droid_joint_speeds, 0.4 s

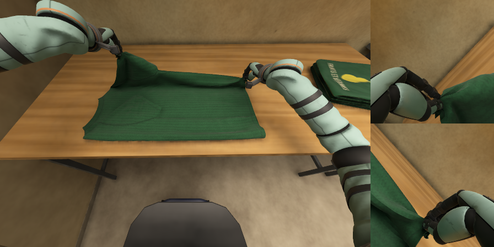R joints 53 54 -23 100 50 -74 61, 680 -272 60, 35 1 -93, 93 2 36, 0, tips 18 43 100, 19 50 106, 6 43 103. L joints 100 77 -73 106 68 -69 88, 670 242 179, 36 1 -93, -93 -2 -36, 0, tips 15 -39 102, 18 -51 107, 3 -39 102. Torso joints 135. Base. Head 0 42. Camera 217 -1 425, 53 0 -85, 0 -100 0

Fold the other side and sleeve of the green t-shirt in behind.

[0.09, -0.04, -0.02, -0.23, -0.01, 0.11, -0.13, 1.00, 0.000, 0.000, 0.000, 0.000, 0.000, 0.000, 0.000, 0.000, 0.000, 0.02, -0.20, 0.01, -0.31, 0.00, 0.09, -0.18, 1.00, 0.000, 0.000, 0.000, 0.000, 0.000, 0.000, 0.000, 0.000, 0.000, 0.000, -0.060, -0.003, 0.038, 0.00, 0.00]
